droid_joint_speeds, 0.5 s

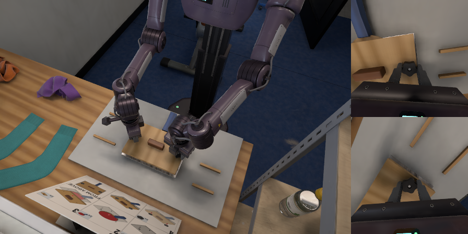R joints 25 -3 -3 68 -37 -93 -91, 561 -136 74, 0 0 -100, -74 -67 0, 36. L joints 46 1 -31 44 -78 -67 86, 561 64 74, 0 0 -100, 22 97 0, 36. Torso joints 891. Base. Camera 901 170 910, -50 -19 -84, -40 92 3

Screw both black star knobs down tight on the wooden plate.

[-0.07, -0.01, -0.14, 0.09, 0.79, -0.02, 1.04, 0.75, 0.18, 0.10, -0.47, -0.03, -0.04, 0.45, -1.67, 0.75, 0.000, 0.000, 0.000, 0.000]
